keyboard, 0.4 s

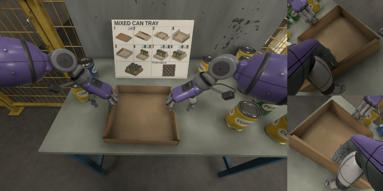R 152 430 289, 12 99 0, -99 12 4, 45, tips 15 16 124, 21 78 125, 4 74 122, -12 78 121. L -167 427 304, -12 99 1, -99 -12 4, 44, tips 15 -16 124, 21 -75 124, 4 -76 125, -12 -78 122. Base. Head 1 50. Camera 1353, 0 77 64, 100 0 0

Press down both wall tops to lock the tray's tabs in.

R> f1 z3 middle 0 3 2 L> f1 z5 index 0 -2 1 middle -1 -1 0
